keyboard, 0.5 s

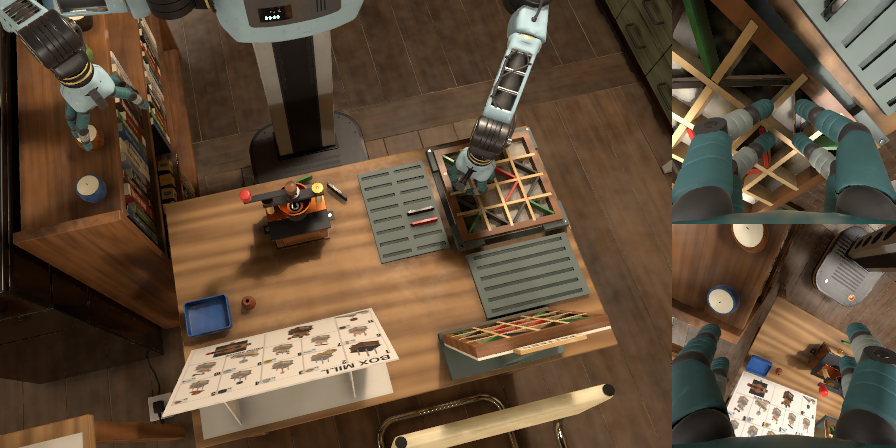R -448 879 559, 0 100 0, 73 0 68, 112, tips 19 -66 131, 19 66 131, -19 66 131, -19 -66 131. L 296 1196 569, 0 100 0, -83 0 56, 18, tips 19 17 131, 19 -17 131, -19 -16 131, -19 16 131. Base. Camera 1232, -2 93 36, 100 2 0

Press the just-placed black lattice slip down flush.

R> d1 L> a32 r27 s29 e13 x2 thumb 0 -2 0 index 0 2 0 middle 0 2 0 ring 0 -2 0
